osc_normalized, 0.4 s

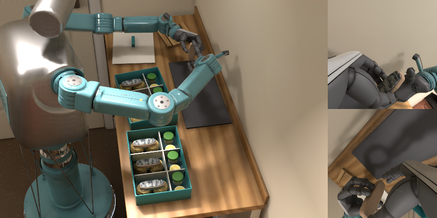R 622 -111 190, 14 99 3, -2 3 -100, 96, tips 15 -11 123, 21 105 125, 4 104 125. L 630 -88 190, -42 -91 -4, -91 42 4, 26, tips 15 -25 124, 21 -67 125, 4 -67 125. Base. Camera -163 -1390 1386, 32 62 -71, 89 -45 0

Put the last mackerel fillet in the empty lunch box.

[-0.213, -0.290, -0.006, -0.157, 0.008, 0.251, -0.99, 0.000, 0.000, 0.000, 0.000, 0.000, 0.000, 0.000, 0.000, 0.000, 0.000, 0.000, 0.000, 0.000, 0.000, 0.000, 0.75, 0.000, 0.000, 0.000, 0.000, 0.000, 0.000, 0.000, 0.000, 0.000, 0.000, 0.000, 0.000]
